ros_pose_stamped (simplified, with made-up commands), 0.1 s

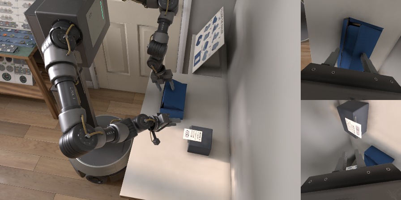R 549 -262 163, 74 49 -46, -54 2 -84, 26. L 473 7 107, 32 0 -95, 95 -2 32, 65. Base. Camera 542 -981 1156, -10 64 -76, 99 16 0
right_pose: {position: {x: 0.5488, y: -0.2617, z: 0.1631}, orientation: {x: -0.680, y: 0.518, z: -0.169, w: 0.491}}
right_gripper: {position: 0.0257}
left_pose: {position: {x: 0.4731, y: 0.0071, z: 0.1065}, orientation: {x: 0.704, y: 0.692, z: 0.113, w: 0.114}}
left_gripper: {position: 0.0649}
base: {forward: 0.0000, left: 0.0000, turn_left: 0.000}

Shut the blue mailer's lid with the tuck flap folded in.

right_pose: {position: {x: 0.5438, y: -0.2730, z: 0.1508}, orientation: {x: -0.664, y: 0.496, z: -0.241, w: 0.505}}
left_pose: {position: {x: 0.4624, y: 0.0079, z: 0.1018}, orientation: {x: 0.709, y: 0.698, z: 0.065, w: 0.069}}
left_gripper: {position: 0.0645}
